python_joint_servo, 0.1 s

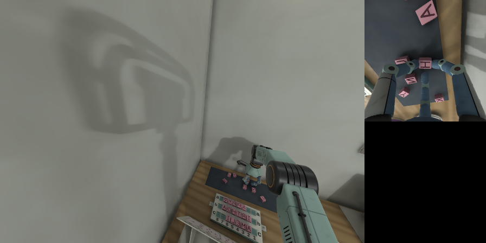R joints 25 59 53 4 60 48, 586 -284 24, 0 0 -100, 27 -96 0, 26, tips 0 -22 147, 19 11 146, -16 9 145. Torso joints 261. Base. Camera 65 203 742, 90 -7 -44, -7 -100 0
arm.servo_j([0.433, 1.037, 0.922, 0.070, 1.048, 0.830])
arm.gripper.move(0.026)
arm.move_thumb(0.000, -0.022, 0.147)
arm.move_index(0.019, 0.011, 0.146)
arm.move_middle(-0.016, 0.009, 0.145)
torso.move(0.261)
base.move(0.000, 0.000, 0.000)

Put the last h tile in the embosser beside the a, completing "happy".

arm.servo_j([0.434, 1.017, 0.926, 0.070, 1.064, 0.830])
arm.gripper.move(0.011)
arm.move_thumb(0.000, -0.020, 0.146)
arm.move_index(0.016, 0.008, 0.145)
